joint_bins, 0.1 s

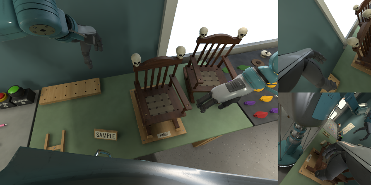R joints 38 58 -36 116 99 -84 -57, 343 -225 1043, 0 -1 -100, -20 98 -1, 53, tips 15 13 124, 24 80 126, 6 80 125. L joints 92 57 -83 129 58 -82 71, 447 208 1144, 1 0 -100, -100 2 -1, 75, tips 15 -2 125, 24 -92 125, 7 -92 125. Torso joints 415. Base. Camera 106 9 1459, 55 6 -84, 12 -99 0

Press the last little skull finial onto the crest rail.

128 128 128 128 128 128 128 140 128 128 128 128 128 128 128 128 128 128 129 128 128 129 128 127 199 128 128 128 128 128 128 128 128 128 128 128 128 128
